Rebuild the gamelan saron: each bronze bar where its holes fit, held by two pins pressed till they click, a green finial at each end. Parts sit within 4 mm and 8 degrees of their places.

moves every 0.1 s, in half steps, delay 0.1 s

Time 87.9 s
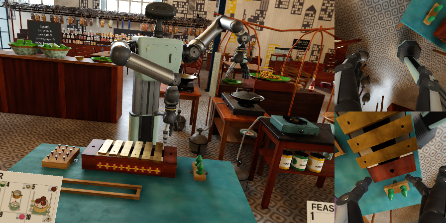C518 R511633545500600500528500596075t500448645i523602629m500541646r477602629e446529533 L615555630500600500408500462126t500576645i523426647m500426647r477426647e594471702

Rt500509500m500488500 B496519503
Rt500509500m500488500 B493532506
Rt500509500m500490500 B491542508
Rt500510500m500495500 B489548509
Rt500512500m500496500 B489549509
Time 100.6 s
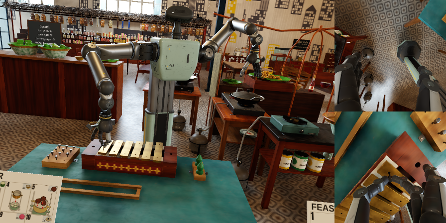C518 R427646535494600506429491570005t500488644i523579645m500511646r477582644e397534581 L646555657500600500410500457126t500576645i523426647m500426647r477426647e621471728

hold
hold
hold
R500506502
R500512502t500521489m500466479
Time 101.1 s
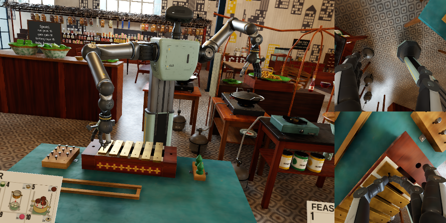C518 R427647535494600506429491570005t500488644i523579645m500511646r477582644e397534581 L646555657500600500410500457126t500576645i523426647m500426647r477426647e621471728

R500510502t500507497m500487495
Rt500499500m500500501
R498508502m500501500
Rt500499500
Rt500499500m500500499
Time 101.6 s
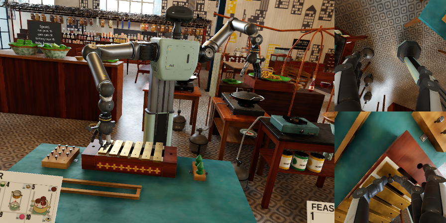C518 R427649535494600506429491570010t500486644i523579645m500513647r477582644e398535580 L646555657500600500410500457126t500576645i523426647m500426647r477426647e621471728

Rt500497500m500502499
Rt500495500i500508496m500505499r500507496
Rt500493501i500514492m500505500r500512493
Rt500495500i500514492m500503500r500512492
R500494502t500498501i500511493r500510493
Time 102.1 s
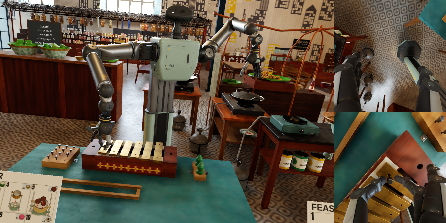C518 R427649535494600506429491570019t500481645i523589640m500518646r477590639e398535580 L646555657500600500410500457126t500576645i523426647m500426647r477426647e621471728

R500476502i500507494r500508494
R498460504t500501500i500505496r500508493
R489464515498500498500t500501500i500507494
R480478524496500498500
R484498519r500503498
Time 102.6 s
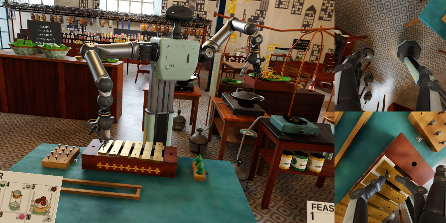C518 R425643537494600505429492570020t500480645i523600632m500518646r477599633e395533584 L646555657500600500410500457126t500576645i523426647m500426647r477426647e621471728

R495514510i500502498r500502498
R500524502r500504496
R502526498
R498532502
R498530502t500496502
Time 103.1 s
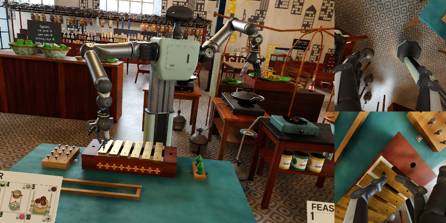C518 R425646538495600504429494570017t500483643i523602629m500518646r477602630e393534585 L646555657500600500410500457126t500576645i523426647m500426647r477426647e621471728

R496522504
Rt500494502
Rt500493503
Rt500492503
R494508505t500489504m500502501
